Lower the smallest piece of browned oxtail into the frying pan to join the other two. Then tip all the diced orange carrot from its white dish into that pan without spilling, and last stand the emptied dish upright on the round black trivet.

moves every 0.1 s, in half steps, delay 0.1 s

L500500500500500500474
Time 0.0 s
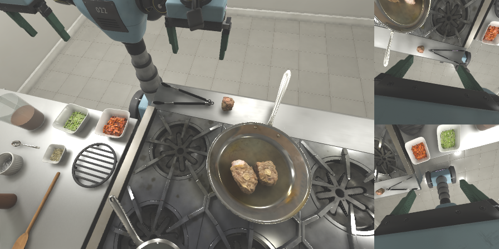C564 R393574360500600500404500528110e333533403 L501578334500600501404500528110e534541399

L508512504498496501500
L519532511496492501500
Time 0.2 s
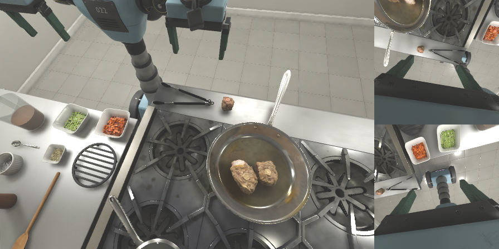C564 R393574360501600500404500528110e333533403 L501579334500600500404500527093e535542399

L531552517494486499500
L539566520493482501500
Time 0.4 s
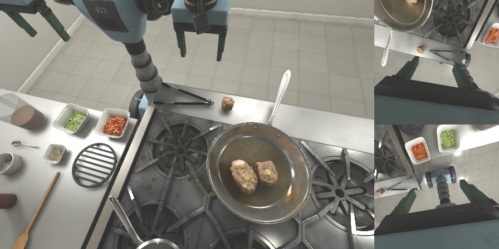C564 R393574360500600500404500528110e333533403 L503583336500600498403500524084e537544400

L543574522492480499500e551582529
L543576522492480499500e539562543
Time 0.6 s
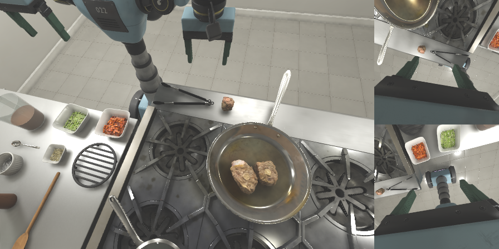C564 R393574360501600500404500528110e333533403 L509593339500600494401501515084e545556405

L540574522492482499500e523526558
L543578525492480499500e512500570
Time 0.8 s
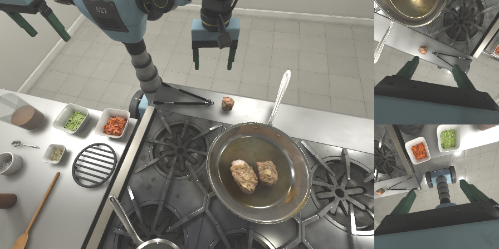C564 R393574360500600500404500528110e333533403 L513601341501600491400501508084e548560411

L547584527492478499500e504490570
L548588526490478500500e500488568
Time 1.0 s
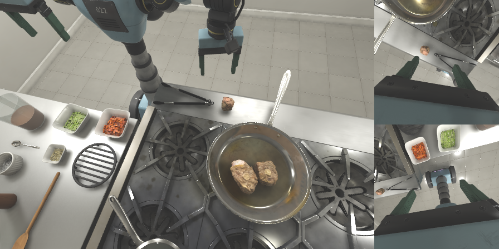C564 R393574361501600500404500528110e333533403 L517608343502599488400502502084e548560415

L549590523490476500500
L546590523490476500500
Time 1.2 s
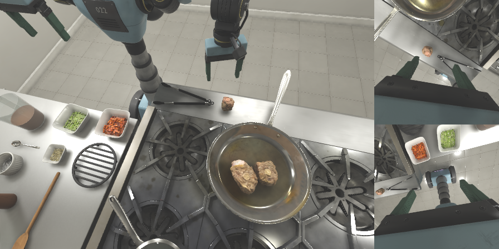C564 R393574360500600500404500528110e333533403 L522618346502599485400501493084e548558422

L542588521490478500500
L534578514493482501500
